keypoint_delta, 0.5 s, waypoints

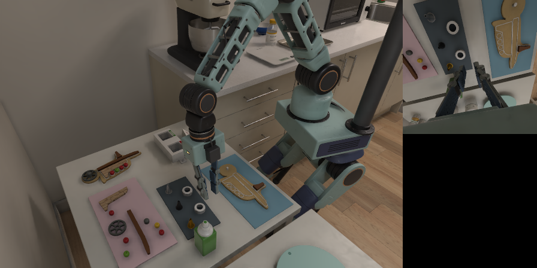R 16 603 544, 10 99 -9, 83 -3 56, 24. Base. Camera 703, -1 60 80, 100 1 0

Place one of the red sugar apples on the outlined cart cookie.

R405534377432487586432491586 B500500500
